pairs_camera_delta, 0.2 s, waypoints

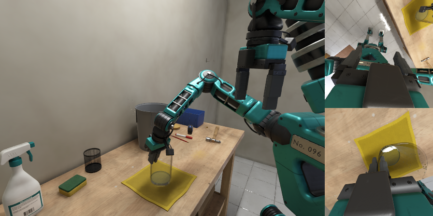R -42 228 771, -23 84 49, 76 -16 63, 10. L 222 -22 426, -2 97 25, -18 -25 95, 94. Camera 545, 2 -97 -25

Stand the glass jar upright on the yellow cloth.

R: position x=+1 y=+1 z=+1 rotation rx=+0.4 ry=+0.1 rz=-0.3 grip=+35 | L: position x=+0 y=+0 z=+0
